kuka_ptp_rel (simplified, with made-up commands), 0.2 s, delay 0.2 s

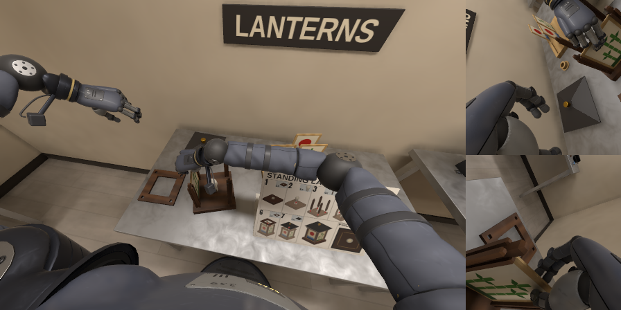R joints 71 -3 -92 87 59 -43 -17, 425 250 196, 37 17 -92, -27 96 7, 14, tips 15 32 124, 23 62 125, 6 61 125, -10 40 66, -21 39 59. L joints 79 93 -70 98 120 -65 -80, 476 467 371, 40 12 -91, -29 96 0, 50, tips 15 -14 124, 23 -80 125, 6 -79 125, -10 -40 66, -21 -39 60. Torso joints 779. Base. Head 12 50. Camera 125 16 705, 62 13 -77, 21 -98 0

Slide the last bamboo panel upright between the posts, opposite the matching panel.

R: PTP_REL {A1 1.55, A2 1.97, A3 1.96, A4 3.54, A5 -1.98, A6 -3.26, A7 5.11}
R: GRIP(29.4)
L: PTP_REL {A1 0.02, A2 -0.07, A3 0.03, A4 0.03, A5 -0.09, A6 -0.01, A7 0.12}
L: GRIP(49.8)
